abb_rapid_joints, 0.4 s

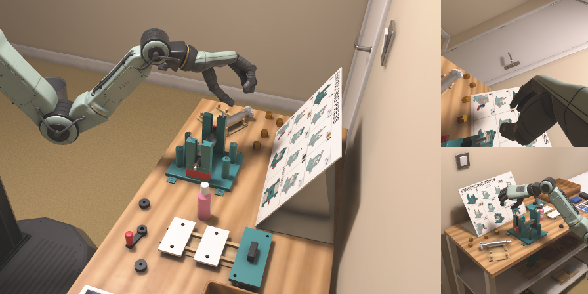R joints -23 26 111 6 -71 -38, 711 281 209, 63 -3 -78, 51 77 38, 40, tips 28 27 149, 28 85 150, 6 88 150, -15 73 130. Torso joints 564. Camera 938 -666 774, -22 76 -61, 95 31 5
MoveAbsJ [-22.5,25.9,111.1,5.9,-70.5,-37.5], vmax, fine, tool0;
g_MoveTo 40.3;
Set_thumb [27.5,27.2,148.8];
Set_index [27.6,85.0,149.8];
Set_middle [5.6,88.2,150.0];
Set_ring [-15.4,73.0,130.2];
Set_torso [563.7];

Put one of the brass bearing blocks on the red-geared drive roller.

MoveAbsJ [-17.6,33.8,92.6,30.3,-73.5,-73.7], vmax, fine, tool0;
g_MoveTo 40.6;
Set_thumb [27.2,27.1,148.6];
Set_index [27.9,84.8,150.3];
Set_middle [6.4,88.8,150.0];
Set_ring [-15.4,77.6,136.9];
